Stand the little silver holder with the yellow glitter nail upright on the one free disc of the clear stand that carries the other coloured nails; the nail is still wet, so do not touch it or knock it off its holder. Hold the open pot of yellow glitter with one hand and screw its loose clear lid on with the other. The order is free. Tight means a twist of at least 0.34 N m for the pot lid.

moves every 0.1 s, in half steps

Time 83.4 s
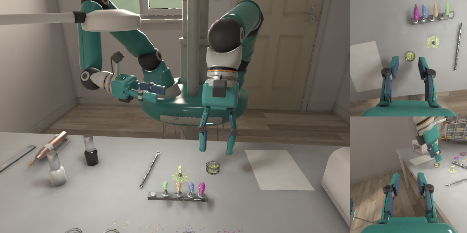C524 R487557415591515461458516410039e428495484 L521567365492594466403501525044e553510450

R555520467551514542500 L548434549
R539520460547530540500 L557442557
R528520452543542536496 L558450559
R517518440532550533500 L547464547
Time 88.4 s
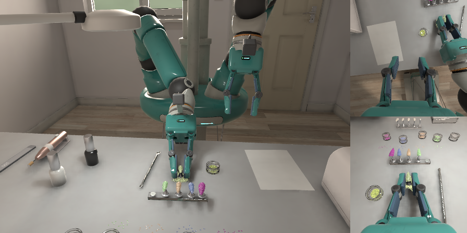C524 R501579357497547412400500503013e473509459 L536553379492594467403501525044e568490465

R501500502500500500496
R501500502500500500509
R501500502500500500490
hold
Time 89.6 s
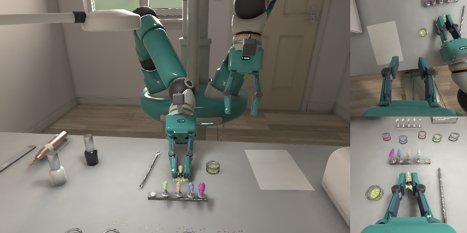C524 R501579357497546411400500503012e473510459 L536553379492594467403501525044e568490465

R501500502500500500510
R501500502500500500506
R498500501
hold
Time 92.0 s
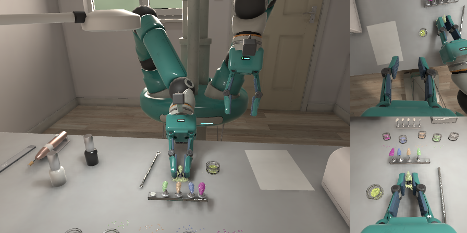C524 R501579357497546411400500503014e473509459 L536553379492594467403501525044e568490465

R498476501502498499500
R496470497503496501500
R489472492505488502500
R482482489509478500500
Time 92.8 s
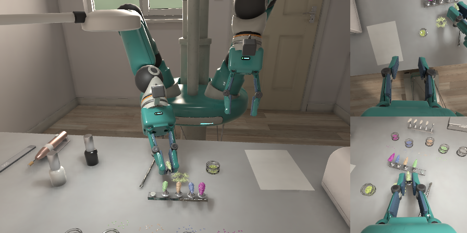C524 R494573353524554420404500472014e462507460 L536553379492594467403501525044e568490465

R483496491502476499500
R483492486499474498500
R477492483496466497500
R469492481494460497500
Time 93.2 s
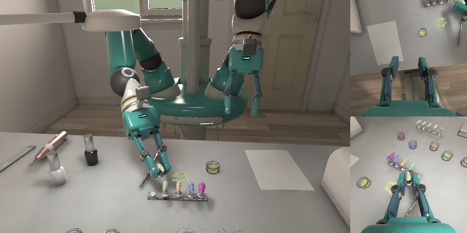C524 R489573350542554426413501451014e455512458 L536553379492594467403501525044e568490465

R463494479490460494500
R467494482490464494500
R475494489493472495500
R484496495495482496500
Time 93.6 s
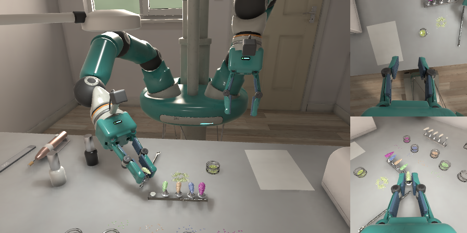C524 R483572346560548436427500432014e450525454 L536554379492594467403501525044e568490465

R493496499498492497500
R498496501
hold
hold
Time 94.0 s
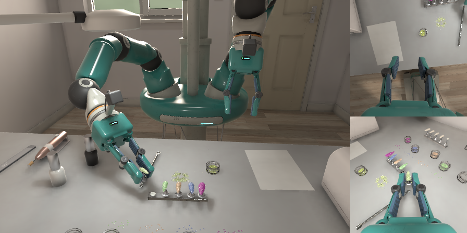C524 R482572346562547437428500430014e449528453 L536553379492594467403501525044e568490465

hold
hold
hold
R503500498
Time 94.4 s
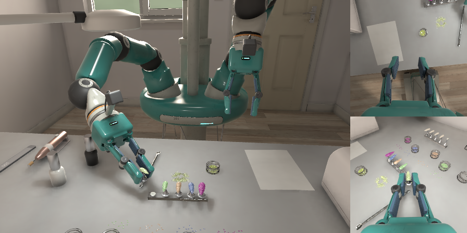C524 R482572346562547437428500430014e449528453 L536553379492594467403501525044e568490465

R505502497
R510506492498498501500
R512508489
R514510488
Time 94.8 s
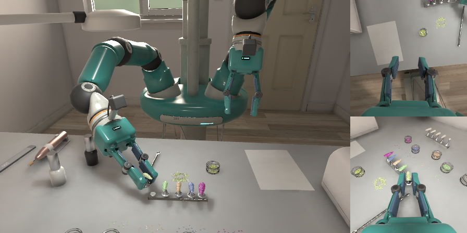C524 R485574344562547437429500430014e451532451 L536553379492594467403501525044e568490465

R515510489
R511506491
R508502493
R504500495
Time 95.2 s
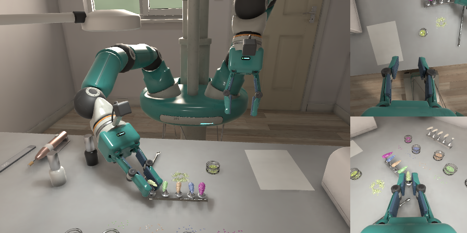C524 R487576342562547437429500430014e453537450 L536553379492594467403501525044e568490465

R503498498
R503500501
hold
hold
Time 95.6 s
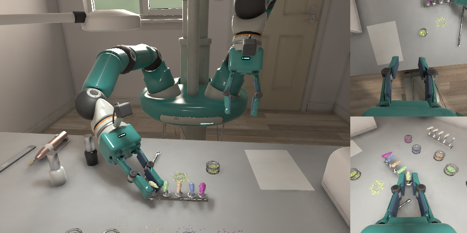C524 R487577342562547437429500430014e454538449 L536553379492594467403501525044e568490465

R498498501
hold
hold
hold
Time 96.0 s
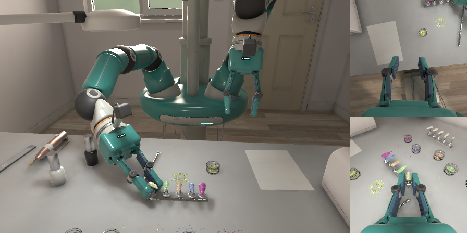C524 R487577342562547437429500430014e454538449 L536554379492594467403501525044e568490465

R501496502500500500507
hold
hold
hold
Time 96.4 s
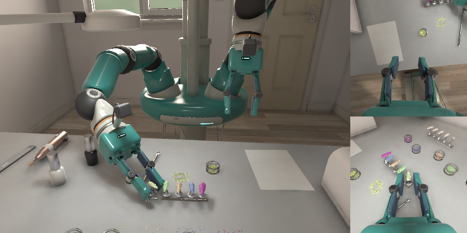C524 R487577342562547437429500430021e454538449 L536553379492594467403501525044e568490465

hold
R497494504
R491488509
R485482515500500500503
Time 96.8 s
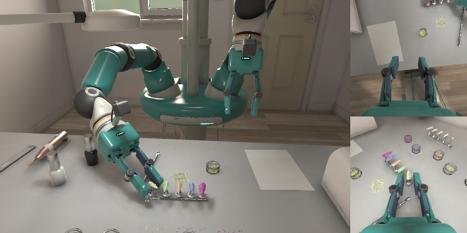C524 R486576343562547437429500430021e453536450 L536554379492594467403501525044e568490465

R477472524500500500514
R467458535
R457444542500500500515
R456436548
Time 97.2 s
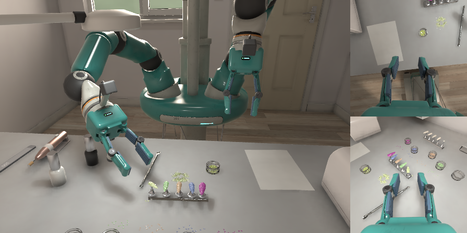C524 R478567350562546436428500430040e446523455 L536553379492594467403501525044e568490465

R463442544
R474456531
R485474518
R493488508
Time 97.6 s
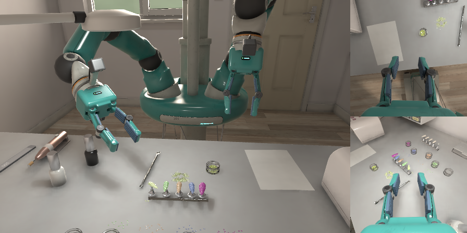C524 R473559356562547437428500430040e442513462 L536554379492594467403501525044e568490465

hold
hold
hold
hold
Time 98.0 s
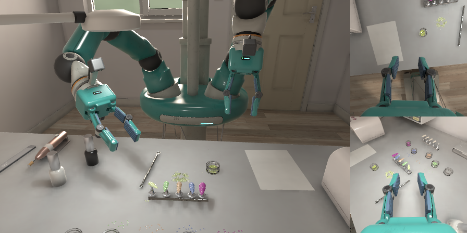C524 R473559356562547437429500430040e441512462 L536553379492594467403501525044e568490465

hold
hold
hold
hold
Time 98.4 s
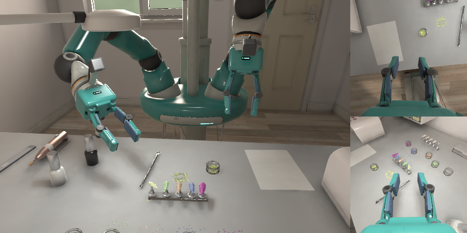C524 R473559356562547437429500430040e441512462 L536553379492594467403501525044e568490465

done
